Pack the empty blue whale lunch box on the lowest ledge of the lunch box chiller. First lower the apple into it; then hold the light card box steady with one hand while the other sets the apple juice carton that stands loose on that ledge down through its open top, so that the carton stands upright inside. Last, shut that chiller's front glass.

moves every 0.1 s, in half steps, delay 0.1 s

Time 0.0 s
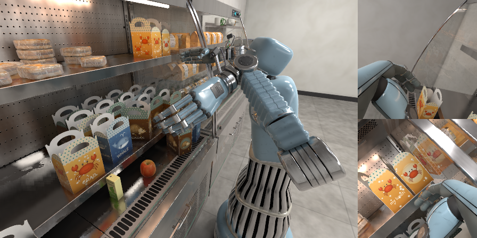C526 R513529497420518443442501581108t516523626i525655627m507655627r489656622l472656603e591538560 L495549365425556536540496591108t516477626i525345627m507345627r489344622l472344603e569562326

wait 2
Rr500488503l500497502
Rr499453501l502470515
Ri501500500r500421478l507429508
Rr501425450l509413473
Rr501456452l504440449
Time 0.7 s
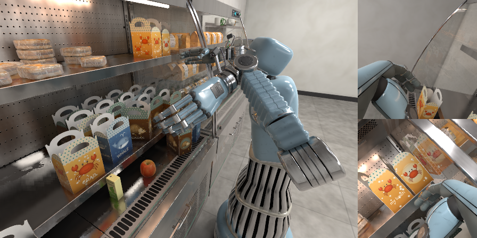C526 R513529497420518443442501581108t516523626i525655627m507655627r488607622l475622618e591538560 L495549365425556536540496591108t516477626i525345627m507345627r489344622l472344603e569562326

Rr501487476l502476457
Rr501497492
Rr501499497
Rl502500497
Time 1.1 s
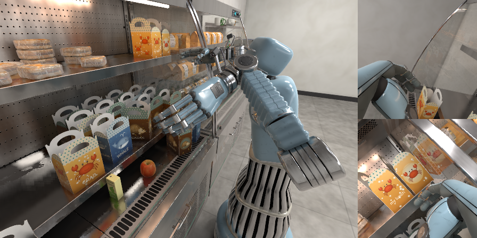C526 R513529497420518443442501581108t516523627i526655627m507655627r490564576l479561569e591538560 L495549365425556536540496591108t516477626i525345627m507345627r489344622l472344603e569562326

Rt501506502i500511495m500509498l501501496
Rt501508502m499512496r500500499
Rt501512503i500511494m499511496
Rt502514502i500511493m499508497
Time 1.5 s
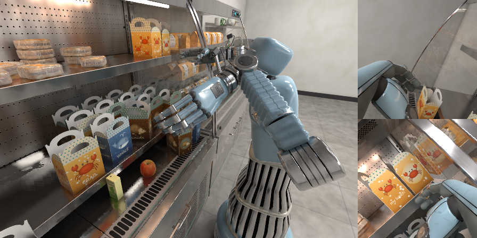C526 R513529497420518443442501581108t517527628i526664624m506663626r490563573l479561565e591538560 L495549365425556536540496591108t516477626i525345627m507345627r489344622l472344603e569562326

Rt502514502i500511493m500506499
Rt502515501i501510493m500505499
Rt502515501i501507495m500504500
Rt502515500i501505496m500504499
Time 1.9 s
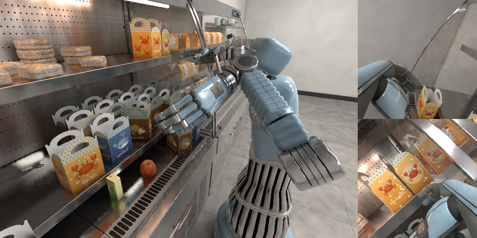C526 R513529497420518443442501581108t519544630i526676616m506672623r490563573l479561564e591538560 L495549365425556536540496591108t516477626i525345627m507345627r489344622l472344603e569562326

Rt501514500i500504498m500504500
Rt501511499m500504499
Rt501511499i500503499m500504500
Rt502513498i500502499m500504499
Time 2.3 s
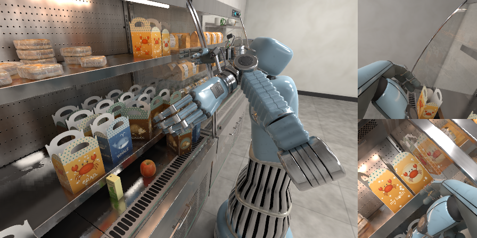C526 R513529497420518443442501581102t520561630i527682612m506677622r490563573l479561564e591538560 L495549365425556536540496591108t516477626i525345627m507345627r489344622l472344603e569562326

Rt502513498m500504499
Rt501510498m500504499
Rt501508498m500504499 Lr500504501
Rm500504499 Lr499534504l501515510
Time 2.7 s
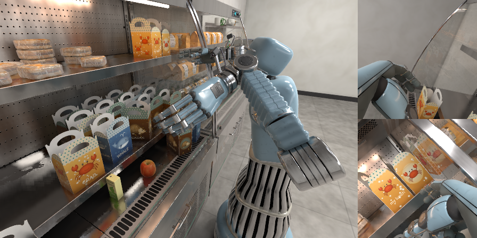C526 R513529497420518443442501581091t522575628i527684611m506682621r490563573l479561564e591538560 L495549365425556536540496591108t516477626i525345627m507345627r489344622l472344603e569562326

Rm500504498 Li501500500r500574486l505556515
Rm500503499 Lr501581459l508587489
Lr501554453l506574456
Lr501521464l503538451
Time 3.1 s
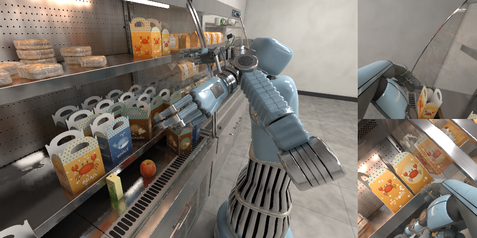C526 R513529497420518443442501581089t523580627i527684611m506687619r490563573l479561564e591538560 L495549365425556536540496591108t516477626i526345627m507345627r489416609l477402617e569562326

Lr501504488l501508471
Lr501501497l501501487
Lr501501497
Lr500501497l501499496
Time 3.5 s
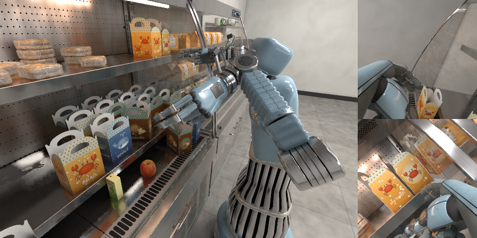C526 R513529497420518443442501581090t523580626i527684611m506688619r490563573l479561564e591538560 L495549365425556536540496591108t516477627i526345627m507345627r490436576l479439567e569562326

R502494499 L502494499l501500498
R504482499e496494498 L502484499r500500498e488496501
R504468499e495488496 L504470499e481486502
R503456500501500502500e496478495 L504458499501500502500r500500499e481474502
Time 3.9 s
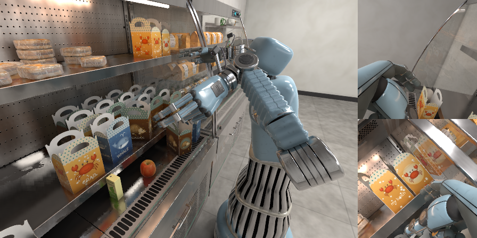C526 R514527496420519443442501581090t523580626i527684611m506688619r490563573l479561564e591538559 L495547365425556536540496591108t516477626i526345627m507345627r490437573l479439563e568562327

R503448500e501470494 L503448500e486460501
R502450499e505464494 L500450500e494452499
R500458500e506466495 L500458500e502454499
R500466500e506470498 L500464500e502460499
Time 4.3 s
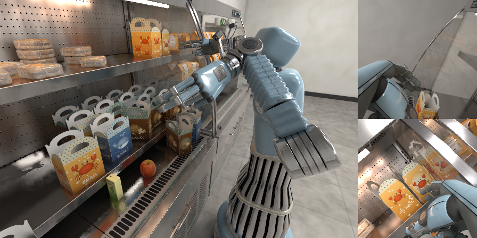C526 R514516496420518443442500581090t523580626i527684611m506688619r490563573l479561564e591531558 L496537365425556536541495591108t516477626i526345627m507345627r491437572l479440563e565554327

R500462500e506468498 L501460502e499458498
R500454500e506464495 L501454502e499454498
R501458502e506466495 L500458500e502458499
R501466502e506472498 L500466500e502464499
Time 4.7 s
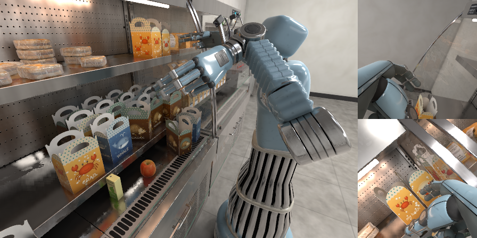C526 R514507496420518443442500581090t523580626i527684611m506688619r490563573l479561564e593524557 L496528365425556536541496591108t516477626i526345627m507345627r491437572l479440563e565544327

R500468500e503472498 L500466500e502464499
R500464500e505468496 L500464500e502460499
R500462500e505468496 L500462500e500458500
R498464501e503470498 L500462503e500460500
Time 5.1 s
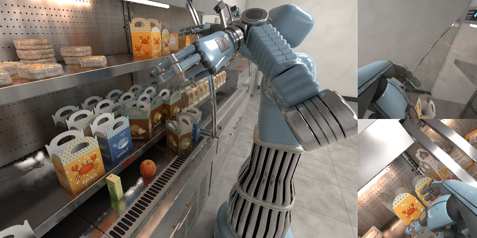C526 R514500496420518443442500581090t523580626i527684611m506688619r490563573l479561564e594517557 L496520365425556536540495591108t516477626i526345627m507345627r491437572l479440563e566536326

R498468501e503474498 L498466501e500462500
R500478503499500498500e502478499 L498476501499500498500e503468498
R498488501 Le503480498
R498498501
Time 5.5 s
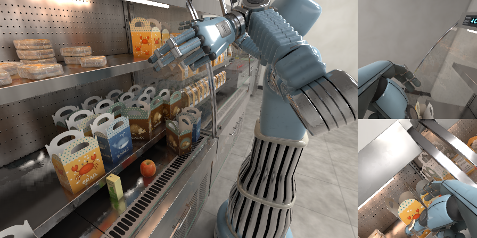C526 R514493496420519443442501581090t523580626i527684611m506688619r490563573l479561564e594511556 L495513365425556536540496591108t516477626i526345627m507345627r491437572l479440563e566528326

L500500500
hold
hold
hold
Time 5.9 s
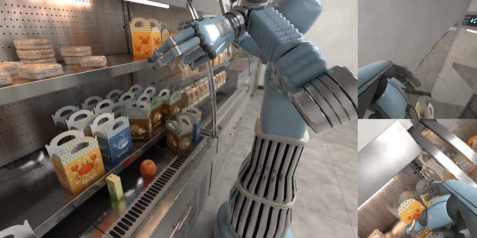C526 R513493497420519442442501581090t523580626i527684611m506688619r490563573l479561564e594511556 L495513365426556536540496591108t516477626i526345627m507345627r491437572l479440563e566527326

R500506497499498498500
R493528488496494491500
R485560474489486483500
R481596459483478471500e490536503
